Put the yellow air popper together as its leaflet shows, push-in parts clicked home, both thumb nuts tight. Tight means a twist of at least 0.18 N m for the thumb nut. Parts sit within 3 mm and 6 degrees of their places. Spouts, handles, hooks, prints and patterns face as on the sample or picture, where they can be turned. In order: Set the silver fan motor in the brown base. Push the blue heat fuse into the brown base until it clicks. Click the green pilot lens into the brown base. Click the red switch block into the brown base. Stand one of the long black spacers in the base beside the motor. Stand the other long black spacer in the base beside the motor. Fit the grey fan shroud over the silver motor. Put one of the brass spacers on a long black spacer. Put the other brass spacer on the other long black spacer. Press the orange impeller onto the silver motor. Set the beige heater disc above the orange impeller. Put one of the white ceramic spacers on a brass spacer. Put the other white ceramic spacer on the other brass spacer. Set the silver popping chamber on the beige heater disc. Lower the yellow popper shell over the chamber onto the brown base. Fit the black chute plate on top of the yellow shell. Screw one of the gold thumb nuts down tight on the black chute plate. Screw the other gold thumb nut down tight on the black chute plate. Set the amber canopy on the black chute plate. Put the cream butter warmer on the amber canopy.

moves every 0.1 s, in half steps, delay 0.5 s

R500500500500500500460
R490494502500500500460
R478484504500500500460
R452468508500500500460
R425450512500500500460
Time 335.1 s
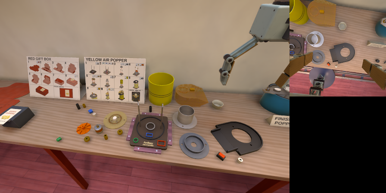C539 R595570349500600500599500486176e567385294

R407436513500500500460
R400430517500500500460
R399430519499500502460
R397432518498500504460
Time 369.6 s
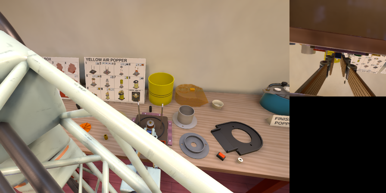C539 R502627338514505599401500514022e451514281

R496390503
R493390505
R482396513
R471402525
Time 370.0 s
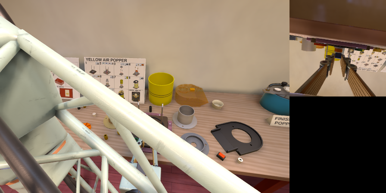C539 R502616338514506599401500514022e453504279

R452414542
R429434560
R414450572
R410456574
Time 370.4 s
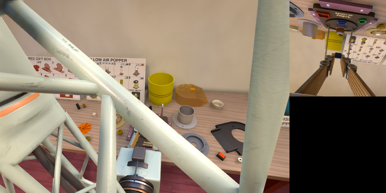C539 R499593340514506599401500514022e465475271

R412458575497494501500
R411458577493492501500
R410458579485488503500
R411458577473484504500
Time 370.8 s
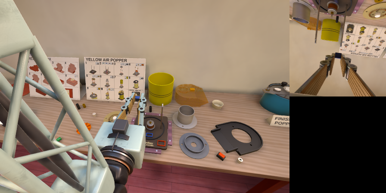C539 R486580351517505598401500517022e476458266

R414458576463482505500
R414456576458480507500
R416458575456478506500
R423458568459478505500
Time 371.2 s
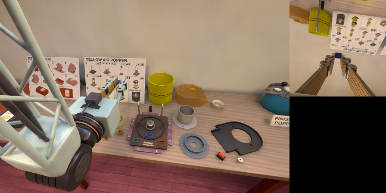C539 R467571368516510598401501516022e483450264

R430462562464480503500
R440468552470484505500
R451474544476486503500
R457476538480488503500
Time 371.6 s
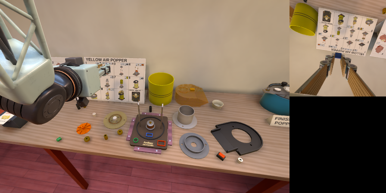C539 R450562384508536593400502508022e497437262

R459480539480490503500
R460494537479490500500
R462506536478490499500
R462514536478490499500
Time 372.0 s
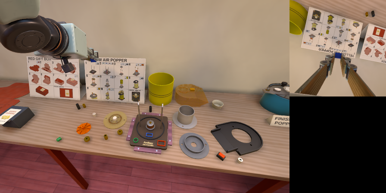C539 R436554396499558581400502497022e505433264

R466524529477490501500
R483560516473490499500
R502600501467488498500
R508624493463486496500
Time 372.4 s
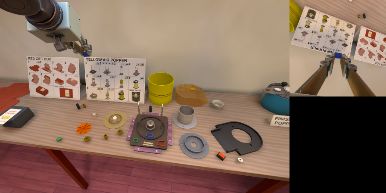C539 R427553404495571570400501491022e506436269

R511628488458484493500
R509630487456484492500
R510632490456486492500
R506624492459488492500
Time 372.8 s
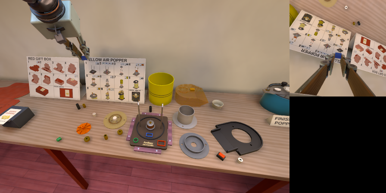C539 R424564406492583556401501485022e503445280

R505614496464488492500
R502608496468490492500
R504608497472492492500
R503606499475492491500
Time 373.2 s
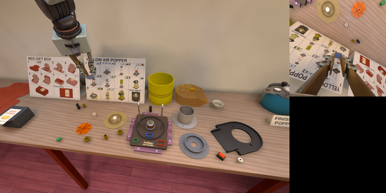C539 R426590404493596529403501474022e499462296

R503598499483494493500
R501586498490496497500
R501560498
R501538498500500500500
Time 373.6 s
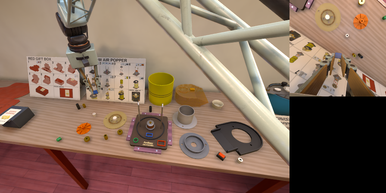C539 R426613403498600504406500467022e494487311

R501516498
R500508500
hold
hold
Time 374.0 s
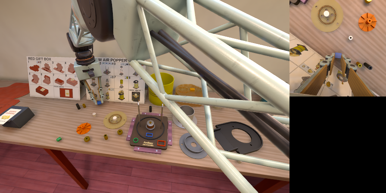C539 R426631403502600495407500463022e490505318

R500504500
R500502500
R500500500
R500500500500500500511
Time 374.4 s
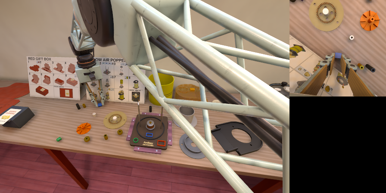C539 R426632403502600495407500464022e490506319

hold
hold
hold
hold
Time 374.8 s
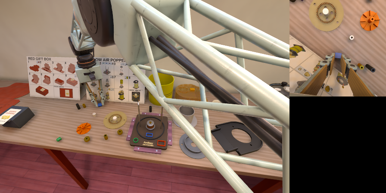C539 R426632403502600495407500464022e490506318

hold
hold
hold
R500490500500502500500
R500480500500508500500
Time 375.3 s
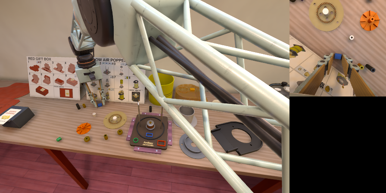C539 R426632403502600495407500464034e490506318

R500478500500524500500
R500486500500540500500
R501492498500550500500
R501494498500552500500
R501494498500554500500
R501494498500554500500
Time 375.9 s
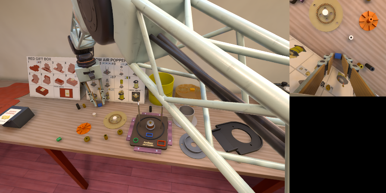C539 R426629403501600495405500468034e491504318

R501492498500552500500
R500492500500552500500
R501494498500552500500
R502494496500552500507
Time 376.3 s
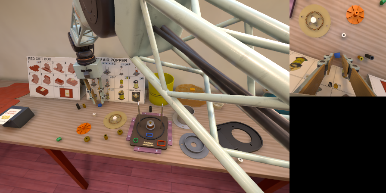C539 R426627403499600495400500510034e492501318

R502494496500554500500
R501494498500554500500
R502494496498552499500
R502494496500552500500
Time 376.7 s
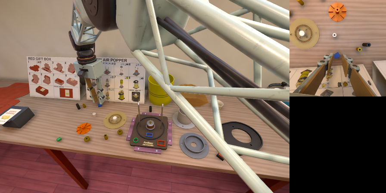C539 R426626403498600496410500543034e493498317

R502494496500552500500
R502492496500552500500
R502496496500554500500
R501496494500554500500
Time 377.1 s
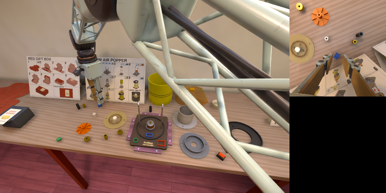C539 R427624402496600497434500575041e494495316

R501496494500552500500
R503496495500552500500
R502494496500552500500
R503496495500552500500
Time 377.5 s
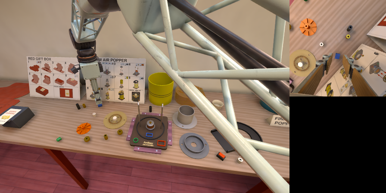C539 R427623401495600499468500595041e494491314

R501498494500552500500
R501496494500554500500
R501496494498554499500
R501498494498552499500
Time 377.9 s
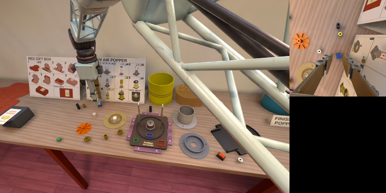C539 R427622400495600501513500599041e495488313

R503498495500552500500
R503498495500552500500
R503498495500552500500
R503502495500550500500
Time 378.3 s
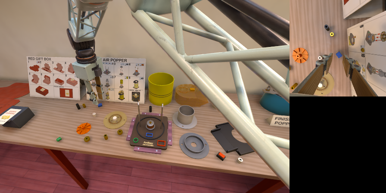C539 R428622399496600503551500586041e495485311

R504502493500542500500
R503504495500534500500
R501510494500522500500
R502514496
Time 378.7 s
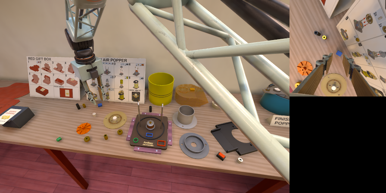C539 R428621398497600504580500560041e495484310

R501510498498502499500
hold
hold
hold
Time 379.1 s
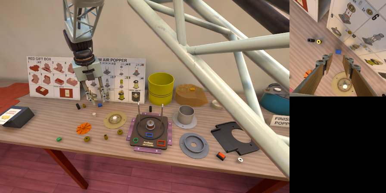C539 R429622396498600505593500537041e494483309

hold
R500512504
R497524510500502500500
R495536509
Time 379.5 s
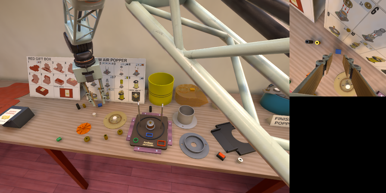C539 R429623396498600504593500537041e494484309

R497534505
R499528502
R500522500
R500510500
hold
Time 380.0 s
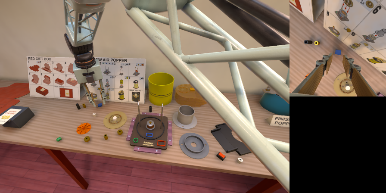C539 R428628397498600504593500536041e493488311

hold
R500504500502500501490
R500504500502500501490
R500504500500500500490
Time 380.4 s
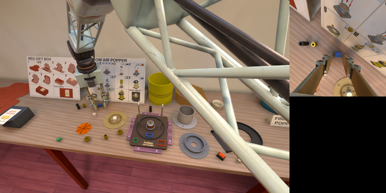C539 R428632398498600504593500536041e492490312

R500504500500500500465
hold
hold
R499502502
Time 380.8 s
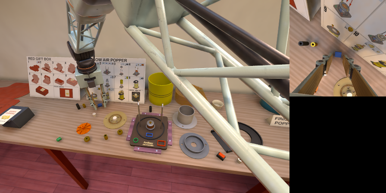C539 R428632398498600505593500536030e492490312

hold
hold
hold
R501484498
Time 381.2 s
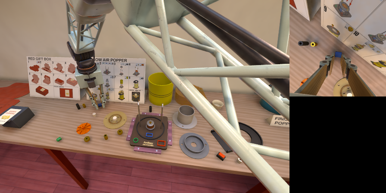C539 R428632398498600505593500536023e492490312

R507464495498498499500
R528440477493490496500
R549434460488478493500
R559436450481466490500
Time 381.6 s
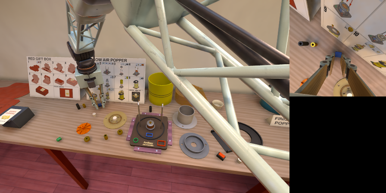C539 R428632398498600505593500536022e492490312

R559446450474458486500
R558458452472454480500
R558460452474452477500
R558458452476452473500
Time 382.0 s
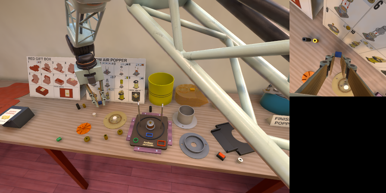C539 R434622393500600502590500543022e496480309

R558460452478452473500
R556460451481454472500
R558460452485454469500
R557458453486452467500
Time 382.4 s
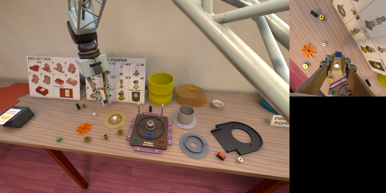C539 R448611382514598487568500573022e499476307

R557456453488452467500
R557458453491452466500
R557458453496452466500
R557456453497452467500
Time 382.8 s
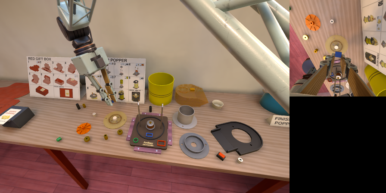C539 R460602372536592485539500592022e496472303

R555456452500452466500
R555456452502454467500
R554456454505454469500
R556458455507454470500
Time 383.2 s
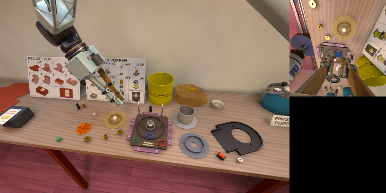C539 R473593362558581498505499600022e492464292

R555460452509454471500
R558468452513454471500
R560482451515454472500
R553514456516456475500
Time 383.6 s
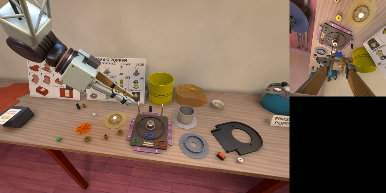C539 R483585353570569520474499596022e491451276

R542542464518456475500
R526566477519456478500
R513576489519456481500
R505576496519462485500
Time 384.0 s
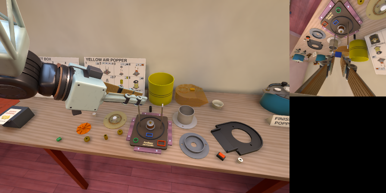C539 R497579342568549555438498578022e492439260

R499568497518464487500
R498560499516468491500
R500556500515470492500
R499552502514472494500
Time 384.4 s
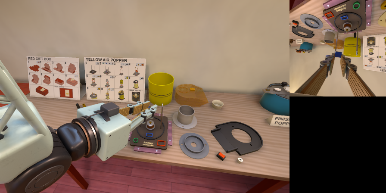C539 R502593338551529581415499553022e479449258

R498554499516474495500
R500560500514478496500
R498568499513480498500
R500558500508486498500
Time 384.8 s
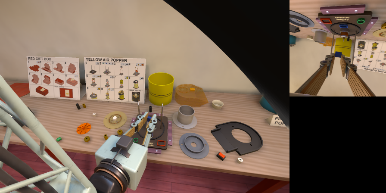C539 R502604338533517593406500534022e463472266

R500542500
R502520501
R500508500
hold
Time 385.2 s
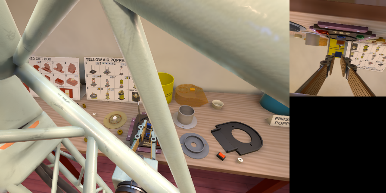C539 R502617338517507598402500518022e454499276

hold
hold
hold
R501508503
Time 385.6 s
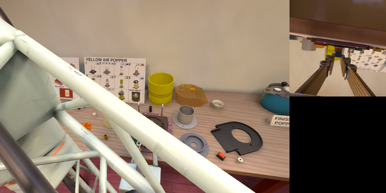C539 R502623338515505599401500515022e451509279

R501516503
R499522502502500501500
R498520499
R500516500
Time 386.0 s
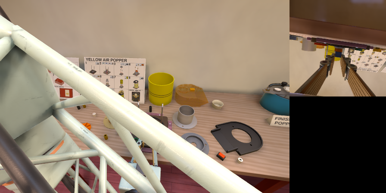C539 R502623338515506599401500515022e452509279

R500510500
R501508503
hold
hold
